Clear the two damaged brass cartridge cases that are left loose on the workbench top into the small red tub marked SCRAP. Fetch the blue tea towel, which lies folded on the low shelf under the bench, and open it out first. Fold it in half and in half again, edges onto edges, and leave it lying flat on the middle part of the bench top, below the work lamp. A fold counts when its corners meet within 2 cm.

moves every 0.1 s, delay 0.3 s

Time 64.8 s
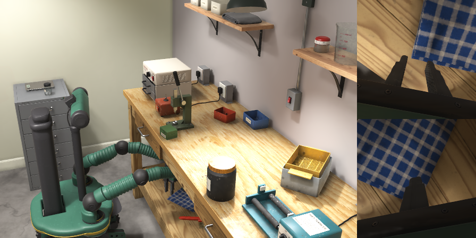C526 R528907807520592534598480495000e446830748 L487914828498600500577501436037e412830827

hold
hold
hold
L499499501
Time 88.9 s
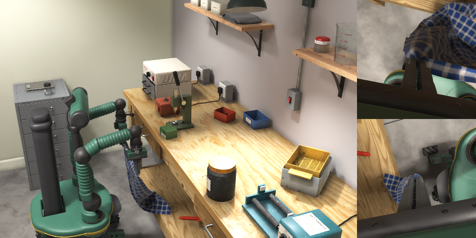C526 R441827754500600501407501464003e371784730 L408824842499600499536499407005e338784824

hold
hold
hold
hold
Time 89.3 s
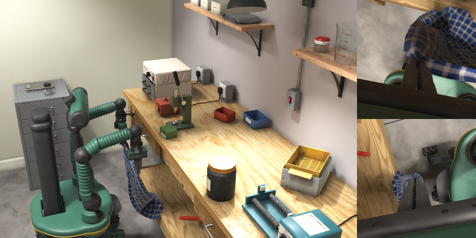C526 R441827754500600501407500464003e371784730 L408824842499600499536500407005e338784824

hold
hold
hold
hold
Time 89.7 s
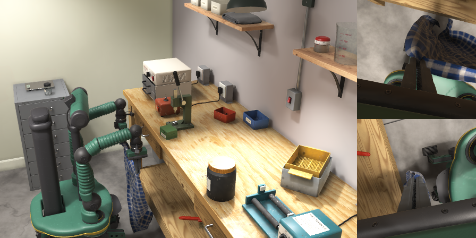C526 R441827754500600501407500464003e371784730 L408824842499600499536500407005e338784824

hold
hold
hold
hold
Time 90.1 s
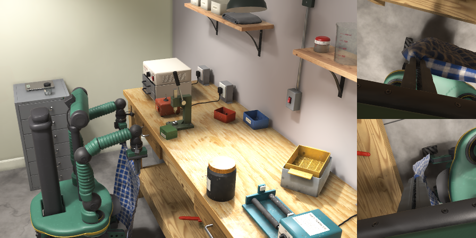C526 R441827754500600501407500464003e371784730 L408824842499600499536500407005e338784824

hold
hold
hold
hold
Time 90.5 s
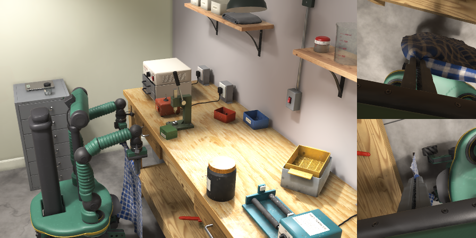C526 R441827754500600501407500464003e371784730 L408824842499600499536500407005e338784824

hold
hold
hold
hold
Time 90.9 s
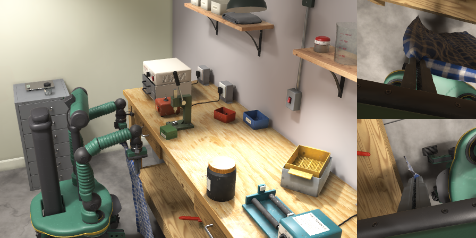C526 R441827754500600501407500464003e371784730 L408824842499600499536500407005e338784824

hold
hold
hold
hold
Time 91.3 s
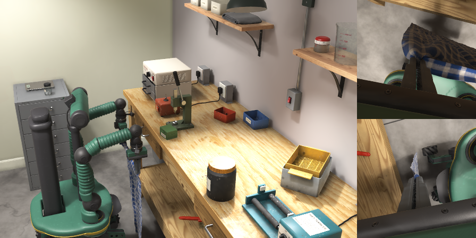C526 R441827754500600501407500464003e371784730 L408824842499600499536500407005e338784824

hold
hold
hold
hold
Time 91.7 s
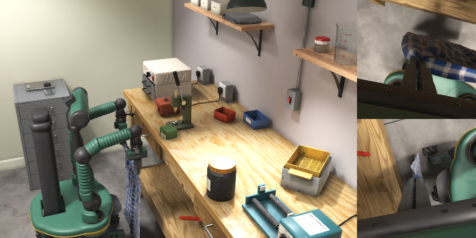C526 R441827754500600500407500464003e371784730 L408824842499600499536500407005e338784824

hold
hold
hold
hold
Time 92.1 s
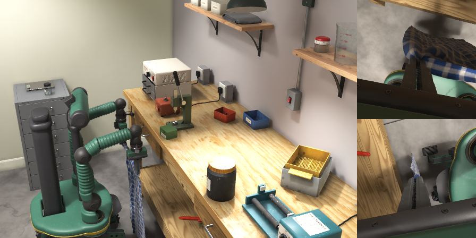C526 R441827754500600500407500464003e371784730 L408824842499600499536500407005e338784824

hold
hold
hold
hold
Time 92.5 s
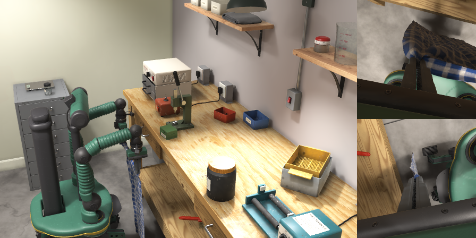C526 R441827754500600500407500464003e371784730 L408824842499600499536500407005e338784824

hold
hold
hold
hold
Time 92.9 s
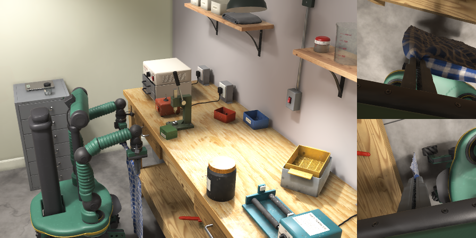C526 R441827754500600500407500464003e371784730 L408824842499600499536500407005e338784824

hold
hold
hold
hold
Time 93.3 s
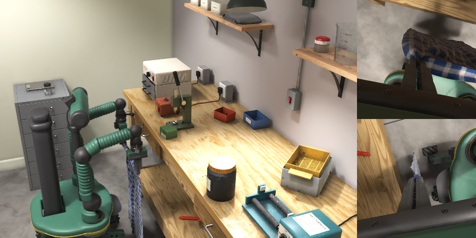C526 R441827754500600500407500464003e371784730 L408824842499600499536500407005e338784824

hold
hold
R499498500
R499496500 L499496500
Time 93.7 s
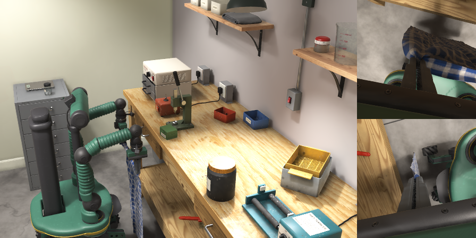C526 R441827754500600500407500464003e371784730 L408824842499600499536500407005e338784824

R499492499e501493500 L499492500e499494500
R500488499e500488500 L499488500e499488500
R500484499e500483500 L499484500e499483500
R499480500e500481500 L500480500e499481500
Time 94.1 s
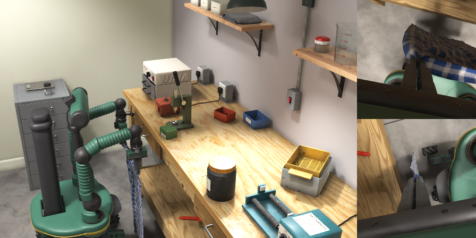C526 R441826754500600500407500464003e371783730 L408823842499600499536500407005e338783824

R499476500e501479501 L500476501e500479500
R499473499e502479501 L499473501e501479500
R500474499e502479501 L499473500e501479500
R500475499e502479501 L499475500e500479500
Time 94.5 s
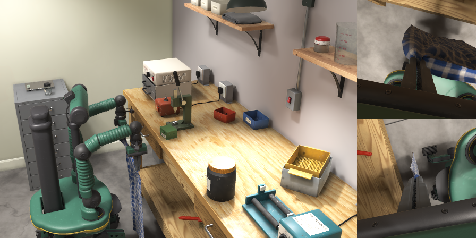C526 R441819754500600500407500464003e371775731 L408816842499600499536500407005e339775824

R499477500e501479500 L499478500e500479500
R499478500e500479500 L499478500e499479500
R499478499e500479500 L499477500e499479500
R499479499e500479500 L499478500e499479500
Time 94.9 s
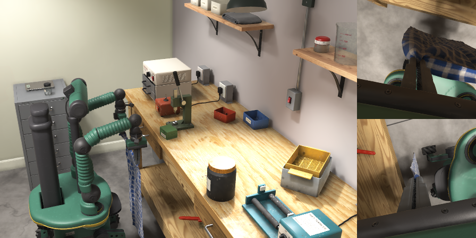C526 R441808754500600500407500464003e372766731 L408805842499600499536500407005e339766824

R499478499e501479500 L499478501e499479500
R500478499e501479500 L499479501e499479499
R500477500e501479501 L499478500e500479499
R499478500e500479501 L499478500e500479500
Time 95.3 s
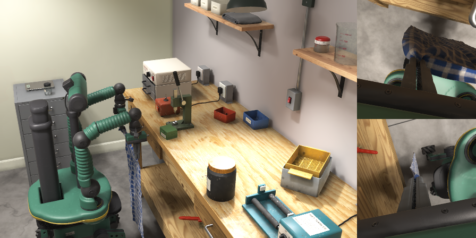C526 R441799754500600500407500464003e372757731 L408796842499600499536500407005e339757824

R499479499e500479500 L499478500e499479500
R499478499e501479500 L499477500e500479500
R499478499e501479500 L500478500e500479500
R499478499e500479500 L500479500e499479500
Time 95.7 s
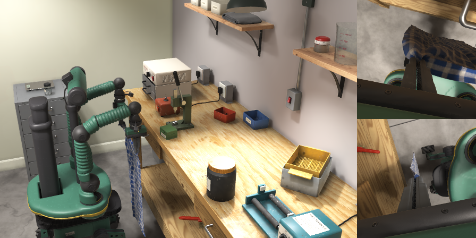C526 R441790754500600500407500464003e372748731 L408788842499600499536500407005e339748824

R500478500e501479500 L499478501e499479500
R500478500e501479500 L498478501e499479500
R499478499e501479500 L499477500e499479500
R499477499e500479500 L499477500e500479500
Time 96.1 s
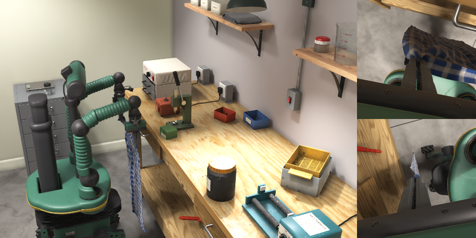C526 R441781754500600500407500464003e372739731 L408779842499600499536500407005e339739824

R499477499e500479501 L499477500e500479499
R499478500e500479501 L499478500e499479499
R499477499e501479500 L499477500e499479500
R499478499e501479500 L499478500e499479500
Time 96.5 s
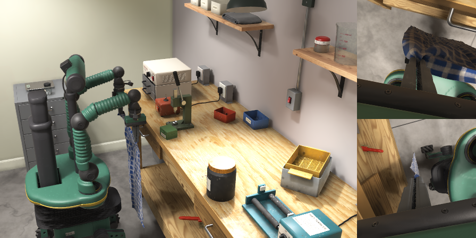C526 R441772754500600500407500464003e372730731 L408770842499600499536500407005e339730824

R499478499e501479500 L499478500e499479500
R499478500e501479500 L499478501e499479500
R499478500e500479500 L499478501e499479500
R499479499e500479500 L499479500e499479499
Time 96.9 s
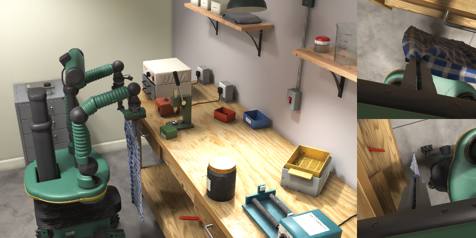C526 R441763754500600500407500464003e372721731 L408761842499600499536500407005e339721824

R500480499e500479500 L499480500e498479499
R500483499e499479500 L499483500e497479499
R499488499e499485500 L499488500e498485499
R499492499e500492500 L499492500e499492500
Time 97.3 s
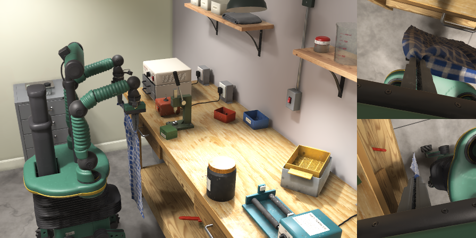C526 R441755754500600500407500464003e372712731 L408752842499600499536500407005e339712824

hold
hold
hold
R499497500 L499497500
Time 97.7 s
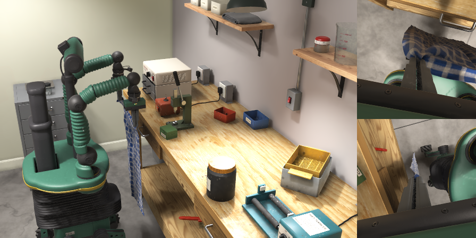C526 R441751754500600500407500464003e371708731 L408748842499600499536500407005e338708824

R499494500e500496500 L499494500e499496500
R499490500e500491500 L499490501e499491499
R499486499e500486500 L499486501e499486499
R499482499e500483500 L499482500e499483500
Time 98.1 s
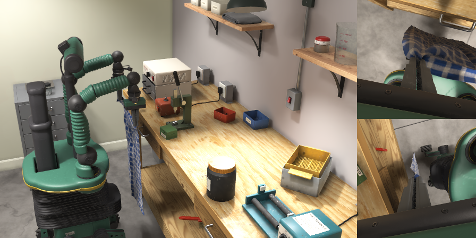C526 R441750754500600500407500464003e371707731 L408747842499600499536500407005e338707824

R499478499e500480500 L499478500e499480500
R499475499e501479500 L498475500e500479500
R499472499e502479501 L498472500e501479500
R499474499e502479501 L499473500e501479500
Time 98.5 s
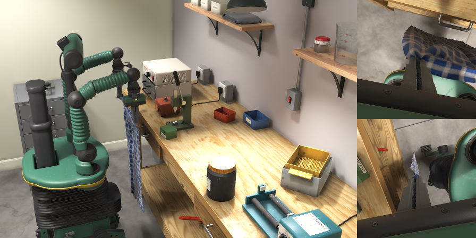C526 R441743754500600500407500464003e371700731 L408740842499600499536500407005e338700824

R499477500e501479500 L499476500e500479500
R499478500e501479500 L499478500e499479500
R499478499e501479500 L499478500e499479500
R499477499e501479501 L499478500e500479500
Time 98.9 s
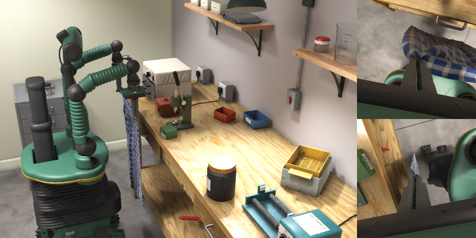C526 R441732754500600500407500464003e372691731 L408730842499600499536500407005e339691824

R499477499e501479501 L499477500e500479500
R499478499e500479500 L499478500e499479500
R499477499e501479500 L499477501e499479500
R499478500e501479500 L498477501e499479500
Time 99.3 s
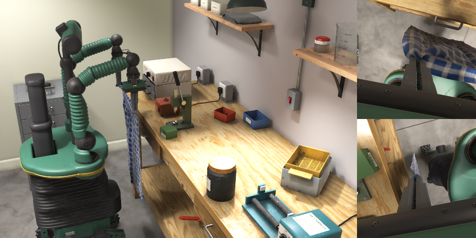C526 R441723754500600500407500464003e372682731 L408721842499600499536500407005e339682824

R499479500e500479500 L498478500e499479499
R499478499e500479500 L499478500e499479499
R499477499e500479500 L499478500e500479500
R499478499e500479500 L499478500e499479500
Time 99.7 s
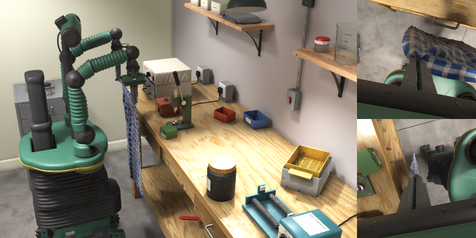C526 R441714754500600500407500464003e372673731 L408712842499600499536500407005e339673824

R499478499e500479500 L499477500e499479500
R499476499e501479501 L499476500e500479500
R499477499e501479501 L498478500e499479500
R499478500e501479500 L498478500e499479500
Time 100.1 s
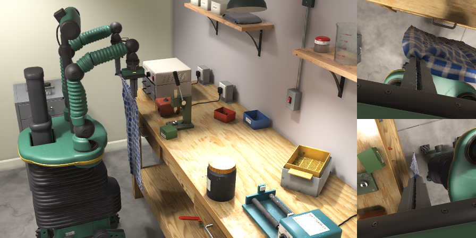C526 R442705754500600500407500464003e372664731 L408703842499600499536500407005e339664824

R499478500e500479500 L499477500e500479500
R499477499e500479500 L499477501e500479500
R499478499e500479500 L499479500e499479499
R498478499e500479500 L499478500e499479499
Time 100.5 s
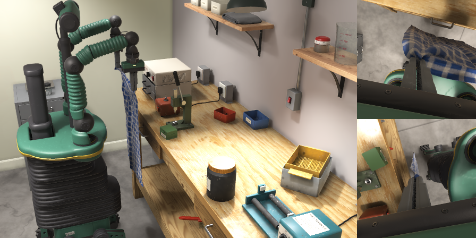C526 R442696754500600500407500464003e372655731 L408693842499600499536500407005e339655824

R498478499e500479500 L498477500e499479500
R499478499e500479500 L498478500e499479500
R499478500e501479500 L499478500e499479500
R499478500e501479500 L499478500e500479500
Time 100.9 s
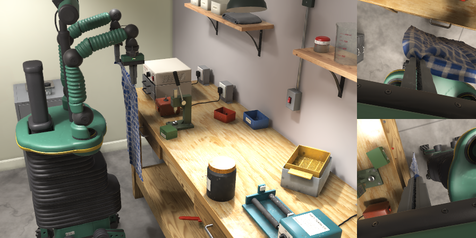C526 R441687754500600500407500464003e372646731 L408684842499600499536500407005e339646824

R499479499e500479500 L499479500e499479500
R499482499e499479500 L498482500e498479499
R499485499e498481500 L498485500e497481499
R499489499e499488500 L499489500e498488499
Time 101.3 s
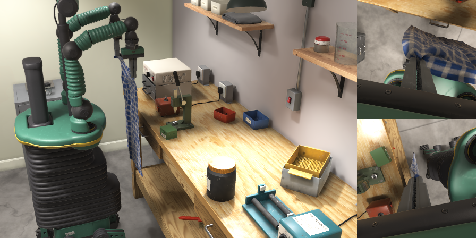C526 R442679754500600500407500464003e372637731 L409676842499600499536500407005e339637824

Re500495500 L499494500e499495500
hold
hold
hold
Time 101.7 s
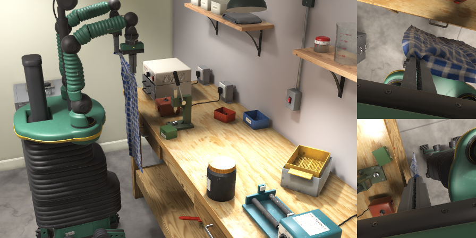C526 R442675754500600500407500464003e371632731 L408672842499600499536500407005e338631824

hold
B500499500
B501494500
R499498499 L499498500 B502486500
L500498498501500500500 B504477500
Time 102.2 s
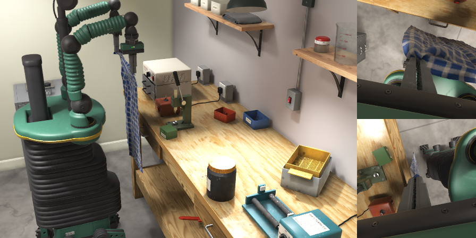C526 R442675754500600500407500464003e371632730 L408672842499600499536500407005e338632824

L502497494 B505470500
B506463500
B507456501
B508450501
